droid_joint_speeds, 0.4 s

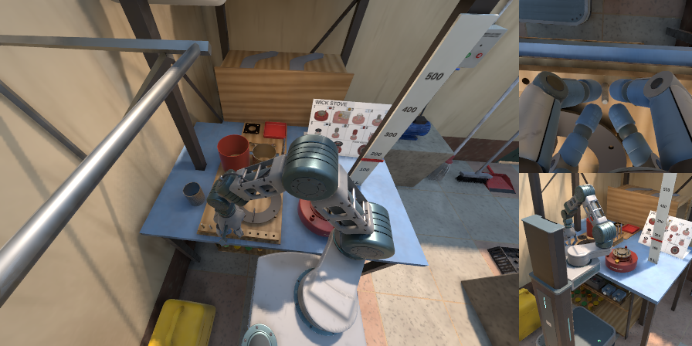R joints 27 -109 35 104 0 41 33, 265 312 78, 0 -1 -100, 66 75 -1, 18, tips 0 -19 158, 19 0 157, 0 18 158, -19 0 158. Torso joints 589. Base. Head 7 53. Camera 14 172 793, 60 7 -79, 12 -99 0

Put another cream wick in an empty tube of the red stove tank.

[-0.01, 0.00, 0.03, 0.02, 0.00, -0.05, 0.00, 0.89, 0.000, 0.000, 0.000, 0.000, 0.000, 0.000, 0.000, 0.000, 0.000, 0.000, 0.000, 0.000, 0.000, 0.000, 0.000, 0.000, 0.00, 0.00]
